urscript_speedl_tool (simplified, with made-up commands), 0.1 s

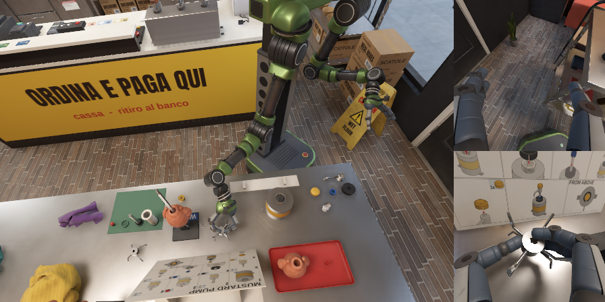R -103 976 246, -21 50 -84, -97 -21 12, 17, tips 0 -17 127, 12 11 127, -12 24 131. L 706 917 760, 35 61 -71, -90 -1 -44, 126, tips 0 75 145, 12 -74 146, -12 -74 146. Base. Camera 1830, -7 82 57, 100 8 0

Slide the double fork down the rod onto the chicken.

right: speedl(in_tool([0.052, 0.015, -0.030, 0.00, 0.00, 0.00]), a=5)
right: rq_move(244)
right: set_thumb([0.000, -0.020, 0.006])
right: set_index([0.000, 0.014, 0.004])
right: set_middle([0.000, 0.014, 0.002])
left: speedl(in_tool([0.000, 0.000, 0.000, 0.00, 0.00, 0.00]), a=5)
left: rq_move(0)
left: set_thumb([0.000, 0.000, 0.000])
left: set_index([0.000, 0.000, 0.000])
left: set_middle([0.000, 0.000, 0.000])
set_base([0.000, 0.000, 0.00])
